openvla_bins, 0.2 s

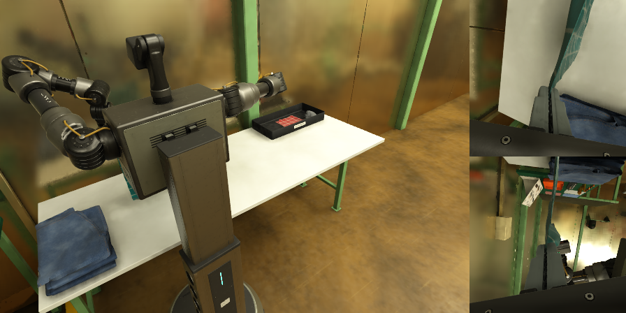R -259 -162 1390, -85 46 -26, 53 68 -51, 2. L -546 -48 1245, -11 64 76, 52 69 -51, 2. Base. Camera 964, -7 -84 -54

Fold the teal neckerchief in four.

128 128 128 128 128 128 0 128 128 128 128 128 128 0 128 128 128
